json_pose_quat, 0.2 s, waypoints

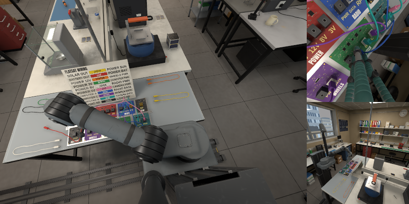R 284 397 922, 1 -47 -88, 4 -88 47, 21. Base. Camera 3 158 1706, 46 -8 -89, -17 -98 0
{"arm": {"position": [0.284, 0.397, 0.922], "rotation": [0.243, 0.970, 0.023, -0.002], "gripper": 0.021}, "base": [0.000, 0.000, 0.000]}

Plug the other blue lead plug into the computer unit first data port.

{"arm": {"position": [0.285, 0.398, 0.927], "gripper": 0.036}}
